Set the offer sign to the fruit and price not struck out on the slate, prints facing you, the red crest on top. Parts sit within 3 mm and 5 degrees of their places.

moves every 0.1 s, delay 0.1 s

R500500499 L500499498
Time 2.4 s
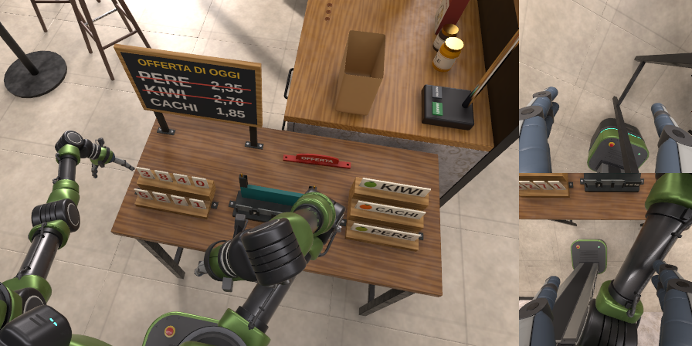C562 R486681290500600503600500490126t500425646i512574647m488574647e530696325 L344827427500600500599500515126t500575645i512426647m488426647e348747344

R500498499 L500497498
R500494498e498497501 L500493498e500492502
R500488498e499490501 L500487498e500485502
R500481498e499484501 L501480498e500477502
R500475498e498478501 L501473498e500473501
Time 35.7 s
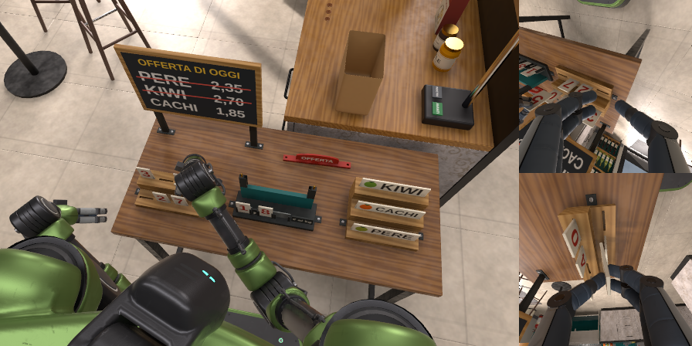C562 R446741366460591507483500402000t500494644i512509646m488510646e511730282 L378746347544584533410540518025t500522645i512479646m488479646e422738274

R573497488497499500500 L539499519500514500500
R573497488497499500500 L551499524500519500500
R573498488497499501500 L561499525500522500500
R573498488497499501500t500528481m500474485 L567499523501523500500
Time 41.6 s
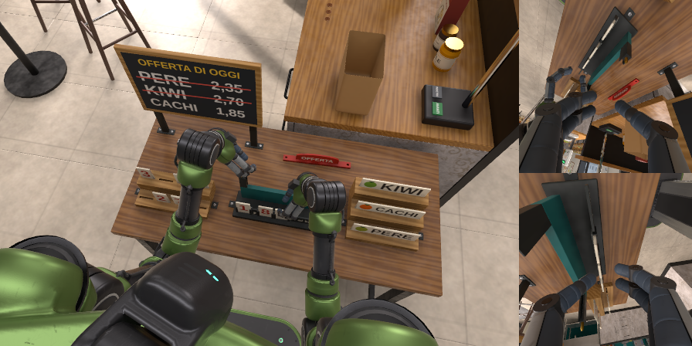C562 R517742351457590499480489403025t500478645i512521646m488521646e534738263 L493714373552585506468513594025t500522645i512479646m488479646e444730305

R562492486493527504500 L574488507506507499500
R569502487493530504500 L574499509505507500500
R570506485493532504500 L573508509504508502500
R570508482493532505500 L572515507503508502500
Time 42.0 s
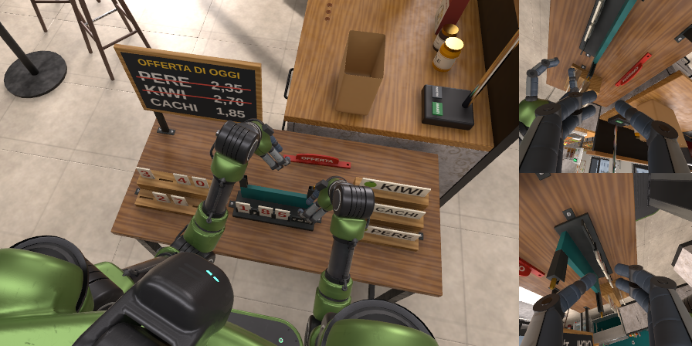C562 R536739347453588506453481414025t500478645i512521646m488521646e536738261 L517711376553585507476507597025t500522645i512479646m488479646e456725309

R568508478494533505500 L571519504503508503500
R567509473494533505500 L571521500503508503500
R565509469494534505500 L571523495503509503500
R563509465494534505500 L570524490504510503500
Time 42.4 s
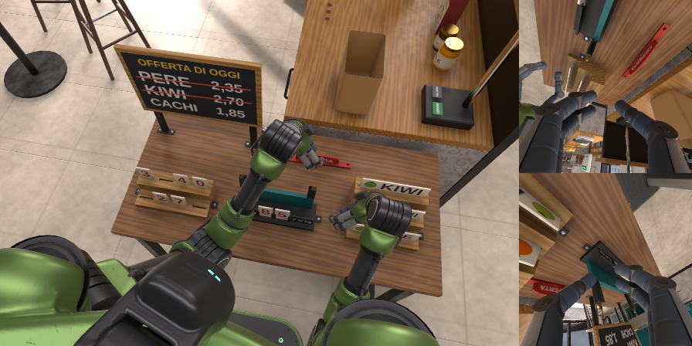C562 R558742340452586517427472438025t500478645i512521646m488521646e537738257 L540717377550587504485504599025t500522645i512479646m488479646e466720310

R561508462495534505500 L569525486504510503500
R557508460495533505500 L568525481504510503500
R549507461496531505500 L566525476504510503500
R539506465497526504500 L564525471504511504500
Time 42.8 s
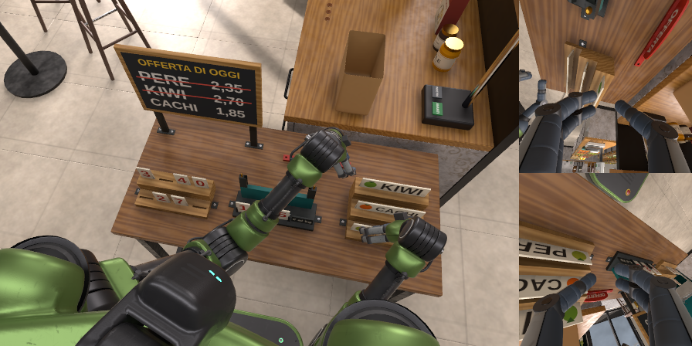C562 R578744329455584530412464470025t500478645i512521646m488521646e537738254 L563725373547588502497499600025t500522645i512479646m488479646e476714308

R527504474498519503500 L561525467504512503500
R514502485 L559525463504512503500
R506501493 L554529462504512503500
L548534464504511503500
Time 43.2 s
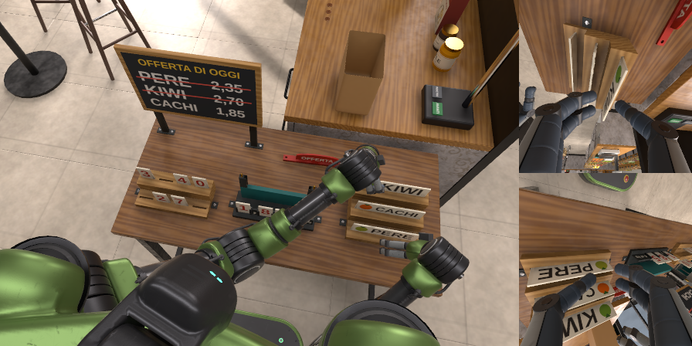C562 R587746321459583537409460489025t500478645i512521646m488521646e536738253 L583733362543590500510495599025t500522645i512479646m488479646e486708304

L535538473503509502500
L521538485
L508531495
L501519500
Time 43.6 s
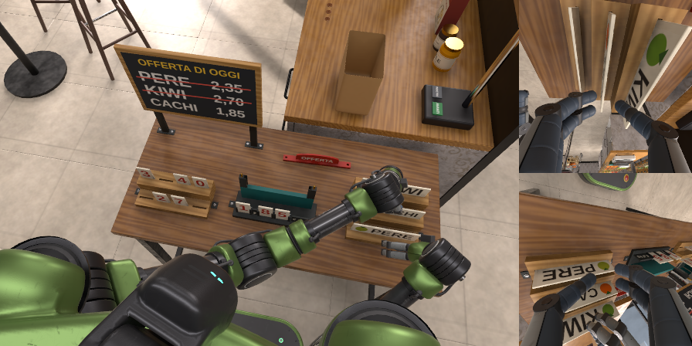C562 R587746321459583537409460490025t500478645i512521646m488521646e536738253 L595746354540591499519493598025t500522645i512479646m488479646e491705302

hold
L498502500
hold
hold
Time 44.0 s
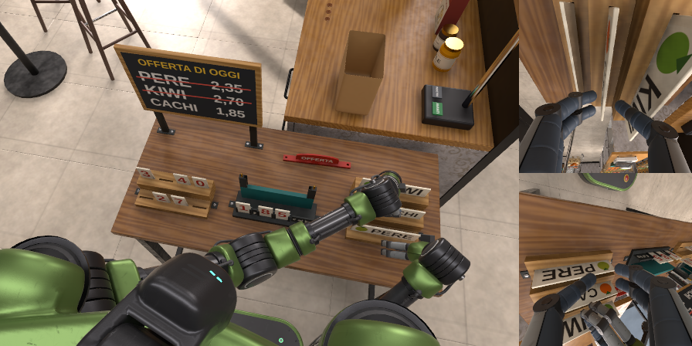C562 R587746321459583537409460490025t500478645i512521646m488521646e536738253 L595749355541591499519492598025t500522645i512479646m488479646e490705302

hold
hold
R498499500 L498498500
hold
R498499499
R498499499
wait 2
L497510497500501499500t500495500i500504500m500504500
L497520496
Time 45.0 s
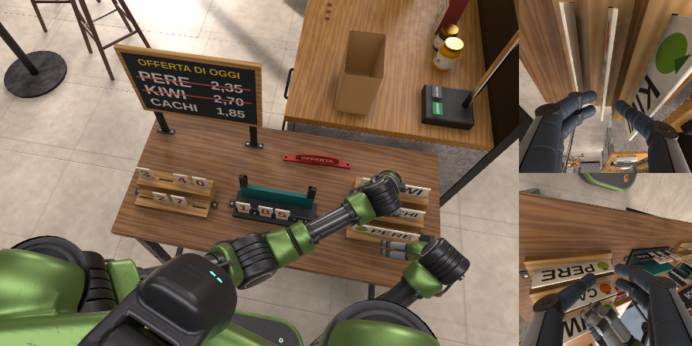C562 R587746321459583537409460490025t500478645i512521646m488521646e536738253 L595749355541591499519492598025t500522645i512479646m488479646e490705302

L496525496t500495500i500504500m500504500
L497522498t500495500i500504500m500504500
L498515499t500495500i500504500m500504500
Lt500495500i500504500m500504500
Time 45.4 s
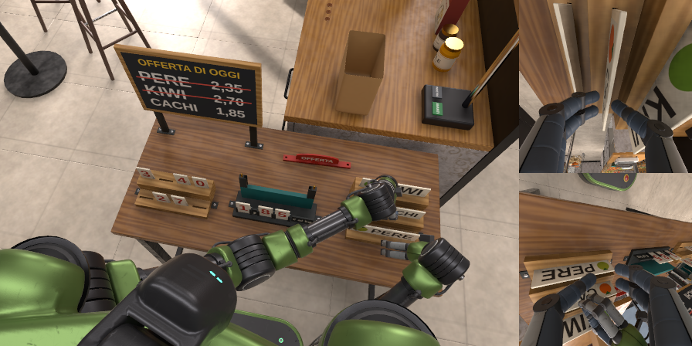C562 R587746321459583537409460490025t500478645i512521646m488521646e536738253 L594756354541591498520492598014t500515645i512484646m488484646e489706301

Lt500495500i500504500m500504500
Lt500495500i500504500m500504500
Lt500495500i500504500m500504500
Lt500500499i500504500m500504500
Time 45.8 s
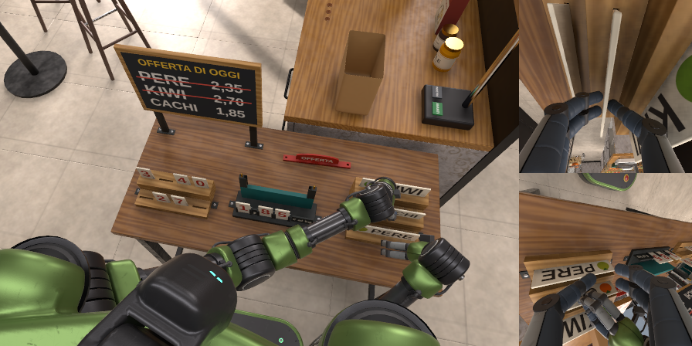C562 R587746321459583537409460490025t500478645i512521646m488521646e536738253 L594758354541591499520492598003t500510646i512489646m488489646e489706301

L499498498t500499499i500499500m500499500
L499495498t500486493i500509496m500509496
L499488499t500474485i500518491m500518491
L499480499t500468478i500525486m500525486
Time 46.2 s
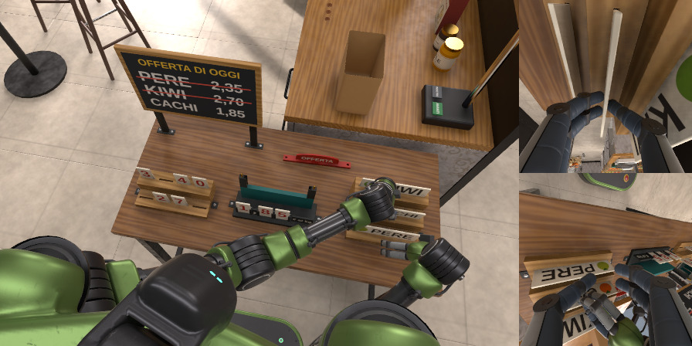C562 R587746321459583537409460490025t500478645i512521646m488521646e536738253 L594757354541591499520492598000t500508645i512491646m488490646e489707301

L499467499t500470479i500525486m500525486
L498457499t500471481
L496448499m500526486
L492443500i500526486
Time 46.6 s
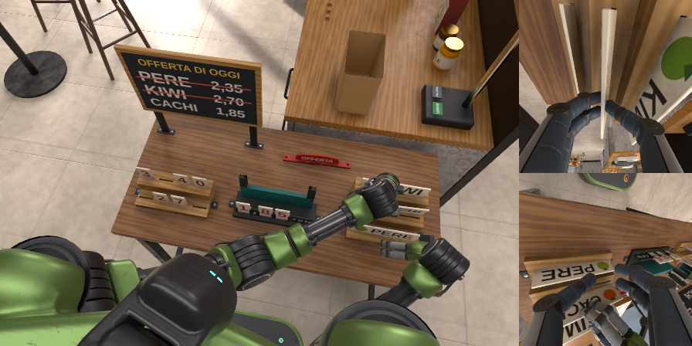C562 R587746321459583537409460490025t500478645i512521646m488521646e536738253 L594747354542591499520492598000t500506643i512491646m488490646e489706301

L479446503499500500500
L463453506498500500500
L447465509497501501500
L436474511496501501500
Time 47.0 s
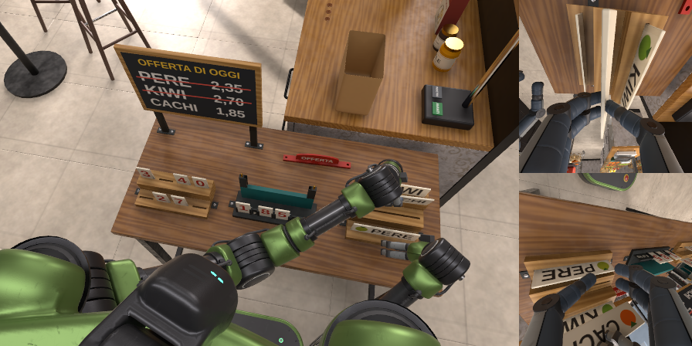C562 R587746321459583537409460490025t500478645i512521646m488521646e536738253 L589732355542591498520493598000t500506643i512491646m488490646e488707302

L430482513495502501500
L428485513495502501500
L428487513495502501500
L427487513496501502500
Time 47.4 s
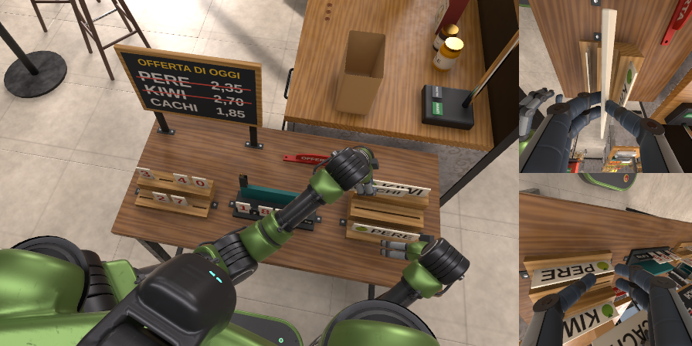C562 R587746321459583537409460490025t500478645i512521646m488521646e536738253 L566724360541591493521498598000t500506643i512491646m488491646e475717305

L427487514496501502500
L427487514495501502500t500472482i500526485
L427487514495502501500
L427487513495502501500
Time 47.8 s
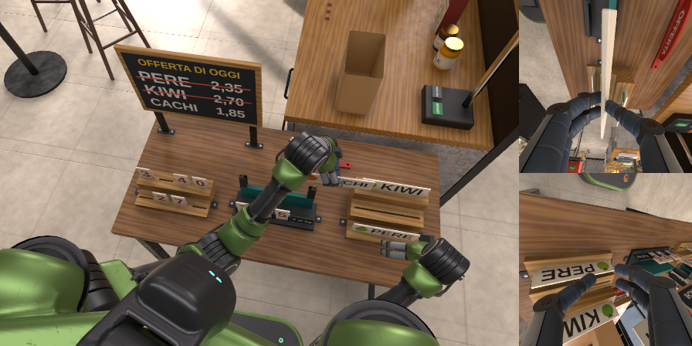C562 R587746321459583537409460490025t500478645i512521646m488521646e536738253 L546721364540591489522502597000t500506643i512491646m488491646e467720307

L427487513495502501500
L428489513495501502500
L435499512496501502500
L446512510497501501500
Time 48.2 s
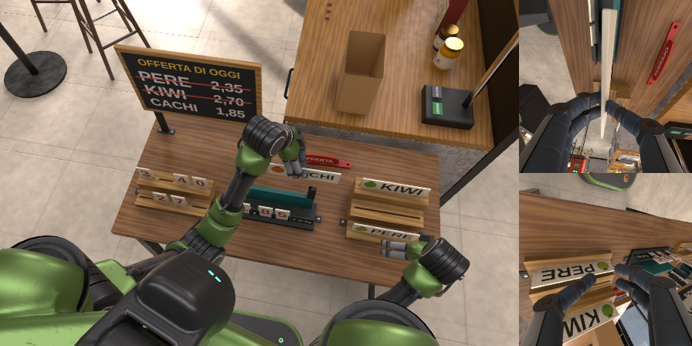C562 R587746321459583537409460490025t500478645i512521646m488521646e536738253 L523717368539591483524508597000t500506643i512491646m488491646e457723311

L464525506498501501500
L480532503
L492529501
L497522499t500473483m500526485
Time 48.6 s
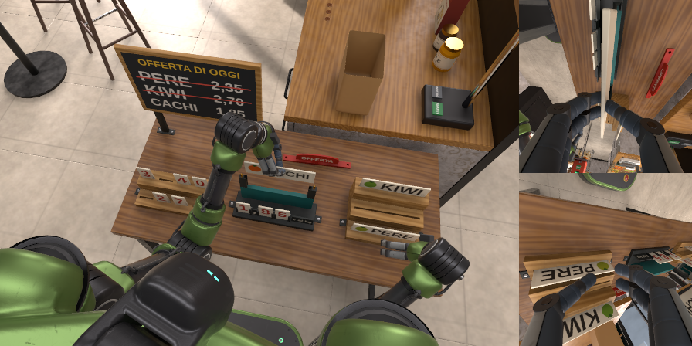C562 R587746321459583537409460490025t500478645i512521646m488521646e536738253 L509724371537591480525511596000t500506643i512491646m488491646e448728309

L499513499
hold
hold
hold
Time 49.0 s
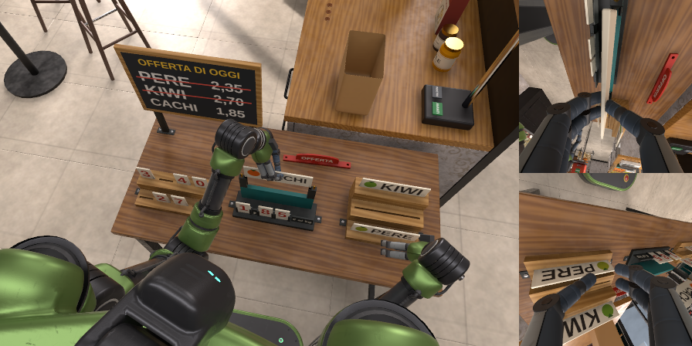C562 R587746321459583537409460490025t500478645i512521646m488521646e536738253 L509729371537591480525511596000t500506643i512491646m488491646e447728307

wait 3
L500502500499500501500
L500504500
L500504500499499501500
L499504500
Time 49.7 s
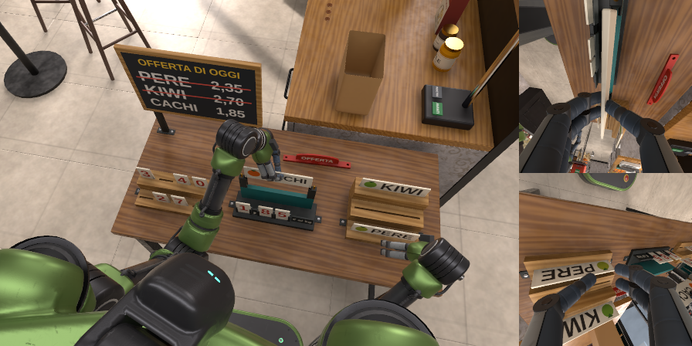C562 R587746321459583537409460490025t500478645i512521646m488521646e536738253 L509730371536591479525512596000t500506643i512491646m488491646e447728307

L499505499
L499507499
L499515499
L499523499
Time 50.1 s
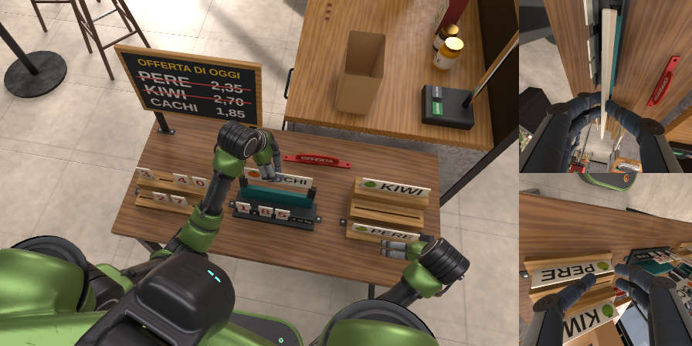C562 R587746321459583537409460490025t500478645i512521646m488521646e536738253 L509732371536591479524512596000t500506643i512491646m488491646e447729306

L499531499t500474484m500527484
L500535498
L503533498
L503536497t500472482i500525487m500525488
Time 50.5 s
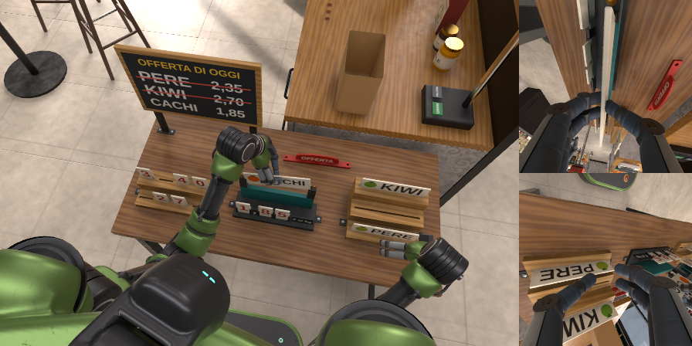C562 R586746321459583537409460490025t500478645i512521646m488521646e536738253 L508737372537591480524511596000t500505643i512490646m488490645e445730304

L502531498499500502500
hold
hold
L500518496
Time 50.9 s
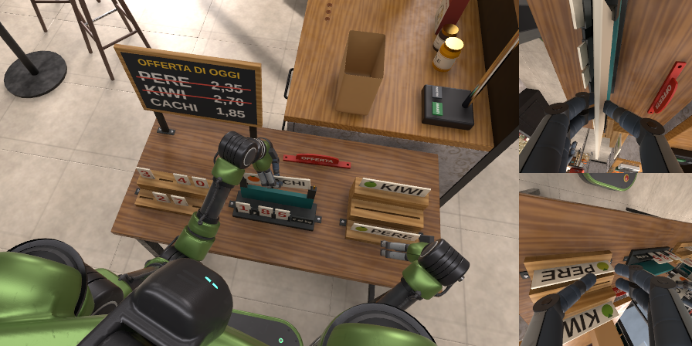C562 R587746321459583537409460490025t500478645i512521646m488521646e536738253 L509742372537591481524511596000t500503641i512488646m488488646e444731302

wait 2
L500509496
L500500496
L500491497
L500482497
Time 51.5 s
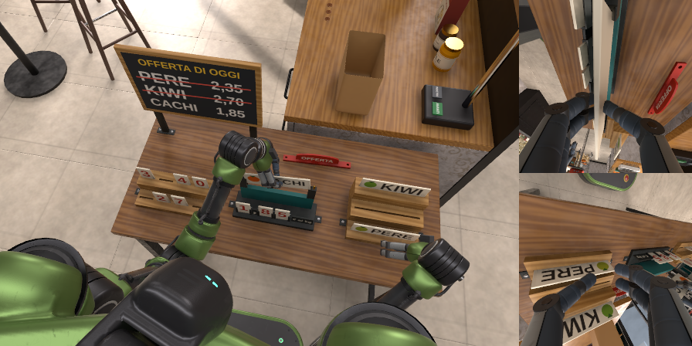C562 R587746321459583537409460490025t500478645i512521646m488521646e536738253 L509742372536591480524512596000t500503641i512489646m488488646e445731303

L500473497
L500467497i500528485m500528485
L499468497
L499471499
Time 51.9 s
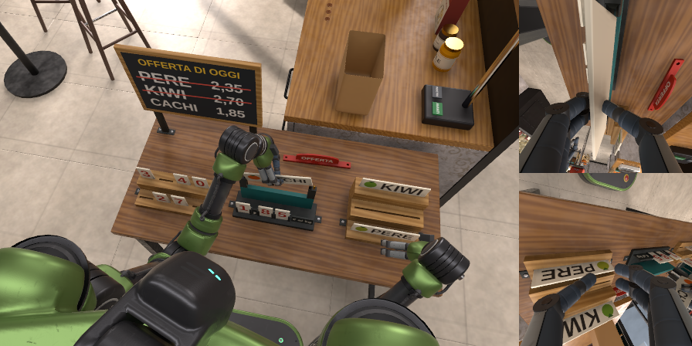C562 R587746321459583537409460490025t500478645i512521646m488521646e536738253 L509735372536591480524512596000t500502641i512488647m488487647e446730305

L498480500
hold
hold
L499499499
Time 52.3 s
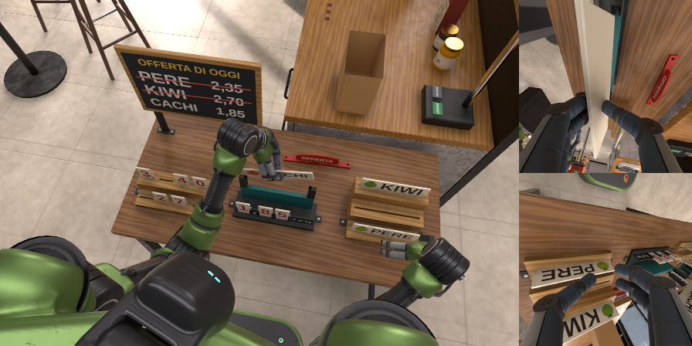C562 R587746321459583537409460490025t500478645i512521646m488521646e536738253 L509728372536591480524512596000t500502641i512488647m488487647e448728308

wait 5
L499500499
Lt500476484i500529484m500529484
hold
L499500499
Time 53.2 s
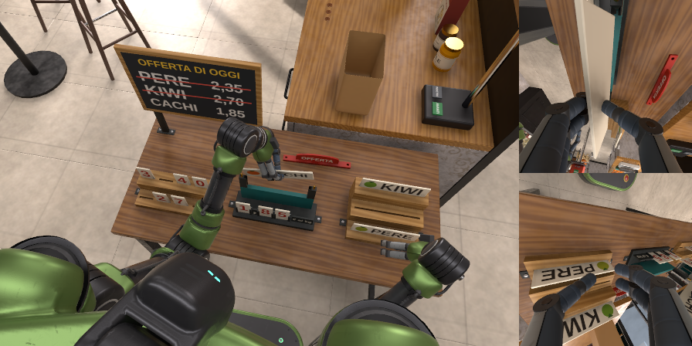C562 R587746321459583537409460490025t500478645i512521646m488521646e536738253 L509728372536591480524512596000t500502641i512488647m488487647e448728308

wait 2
L499504500496502504500
L500509501492503509500
L501513502489504513500
L502514503488504514500
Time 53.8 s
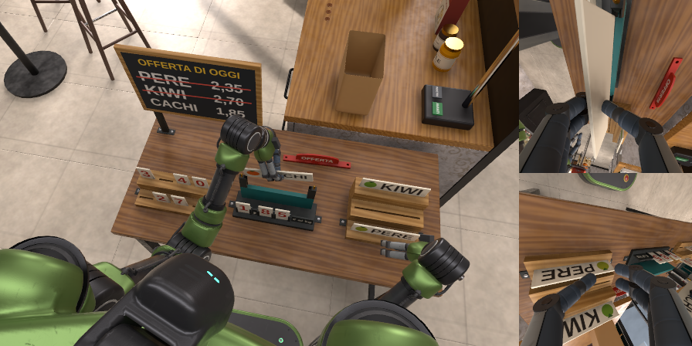C562 R587746321459583537409460490025t500478645i512521646m488521646e536738253 L509731372528592473525520595000t500502641i512488647m488487647e451726311

L501513502490503511500
L500511501493502507500
L499507500
L498504499
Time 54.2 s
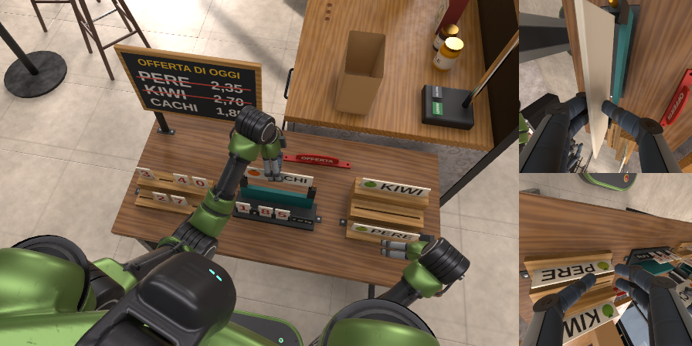C562 R587746321459583537409460490025t500478645i512521646m488521646e536738253 L510735372518591463525532591000t500502641i512488647m488487647e454723315

hold
hold
hold
L499501500
L500502500
